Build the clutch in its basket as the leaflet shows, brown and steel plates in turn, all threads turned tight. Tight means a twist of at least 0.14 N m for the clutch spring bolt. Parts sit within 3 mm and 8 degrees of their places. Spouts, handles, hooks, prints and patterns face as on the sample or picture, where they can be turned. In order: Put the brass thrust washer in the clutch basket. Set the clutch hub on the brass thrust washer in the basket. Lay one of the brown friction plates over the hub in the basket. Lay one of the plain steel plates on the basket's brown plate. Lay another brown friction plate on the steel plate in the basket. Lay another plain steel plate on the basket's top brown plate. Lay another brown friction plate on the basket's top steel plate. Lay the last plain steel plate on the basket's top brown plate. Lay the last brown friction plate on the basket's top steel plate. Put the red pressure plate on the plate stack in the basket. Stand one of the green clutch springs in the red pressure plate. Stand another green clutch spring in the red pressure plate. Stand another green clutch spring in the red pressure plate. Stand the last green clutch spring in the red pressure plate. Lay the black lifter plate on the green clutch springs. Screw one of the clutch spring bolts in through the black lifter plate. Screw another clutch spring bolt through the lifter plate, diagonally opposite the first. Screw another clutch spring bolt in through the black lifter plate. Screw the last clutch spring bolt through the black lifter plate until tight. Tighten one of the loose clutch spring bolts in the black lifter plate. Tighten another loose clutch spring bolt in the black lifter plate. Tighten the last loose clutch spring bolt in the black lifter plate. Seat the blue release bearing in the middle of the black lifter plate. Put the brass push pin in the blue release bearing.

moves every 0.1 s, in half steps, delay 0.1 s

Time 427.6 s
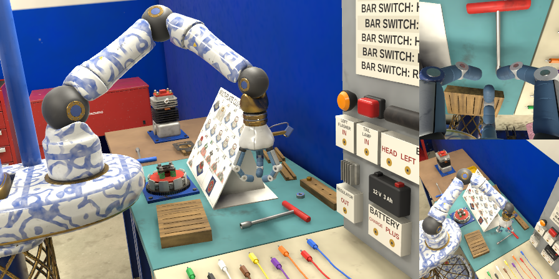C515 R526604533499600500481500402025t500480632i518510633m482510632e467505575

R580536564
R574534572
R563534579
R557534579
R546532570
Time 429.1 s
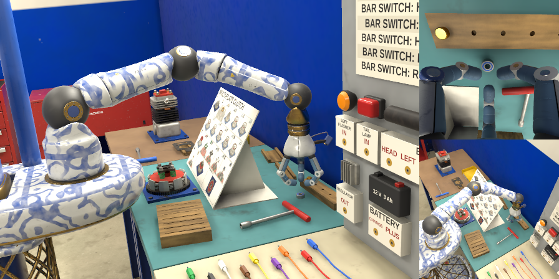C515 R555620561500600500479500402025t500480632i518510633m482510632e479531575

R498500501e511458461
Re512458455
Re513466452
Re513472452
Re513478452
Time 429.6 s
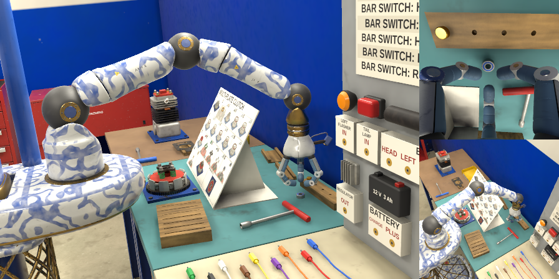C515 R555620561500600500479500402025t500480632i518510633m482510632e482522565

R498500501502500501500e512482450
R498500501e511486453
Re508492471
hold
R501500502
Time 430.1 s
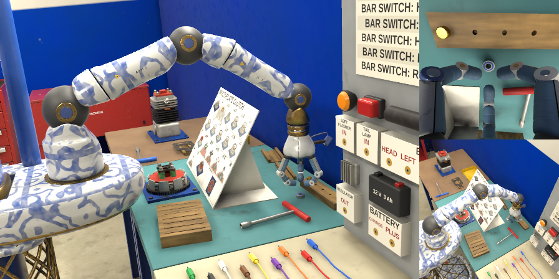C515 R555620561500600501479501402025t500480632i518510633m482510632e484518554

hold
hold
R499506498
R500514500
R500526500
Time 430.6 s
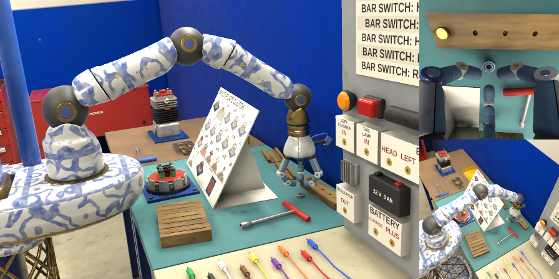C515 R555621561500600501479501402025t500480632i518510633m482510632e484518554

R498532501498500499500
R498530501
R498524501
R500516500
R500508500
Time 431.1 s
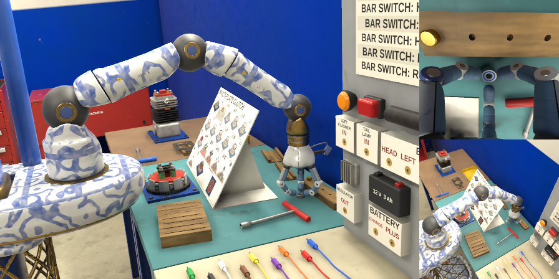C515 R555628561500600499479500402025t500480632i518510633m482510632e486523555

R500504500
hold
Rt500506501i495497500m504498501
hold
Rt500505500m504498500
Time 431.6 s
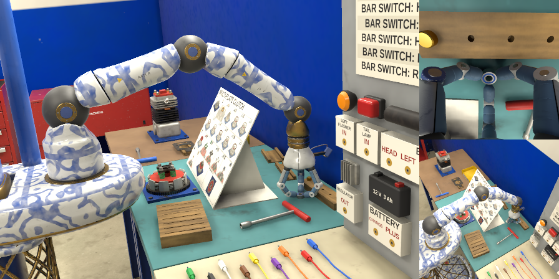C515 R555629561500600500479500402021t500482633i516509633m483509633e486524555

Rt500500498i498499498m502499498
Rt500502497i495497496m505497496
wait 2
Rt500503498m505497497
Rt500504498i495497497m506497497
Ri494497496m507497496
hold
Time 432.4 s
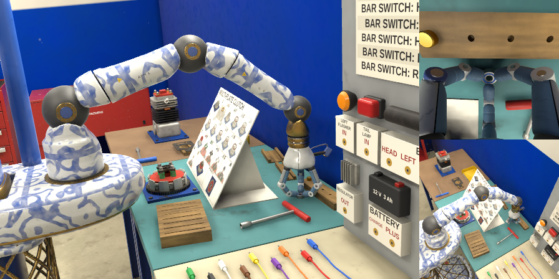C515 R555629561500600500479500402018t500483632i515508632m485509632e486523555

R499496498t500505497i492496495m508496495
R496488495
R490472486t500506496i492495494m509495494
R481456472
R468448455
